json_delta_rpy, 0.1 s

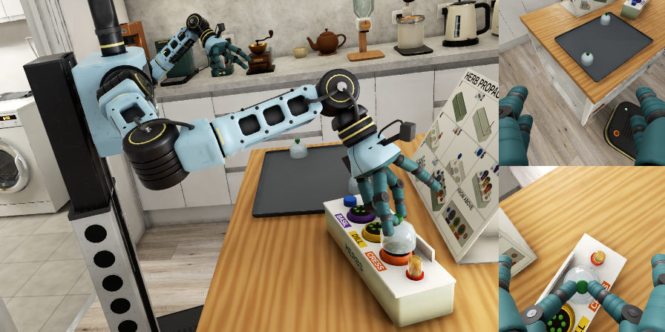R 487 -634 1021, 28 -46 -84, -85 -53 0, 112, tips 19 -80 124, 19 79 125, -19 13 131, -19 -13 131. L 406 320 1139, 36 -65 -66, -86 -51 3, 112, tips 19 66 131, 19 -66 131, -19 -66 131, -19 66 131. Camera 160 -1163 1385, 15 91 -39, 96 -22 -15

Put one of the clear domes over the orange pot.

{"right": {"position": {"x": -0.2, "y": 1.2, "z": -4.4}}}
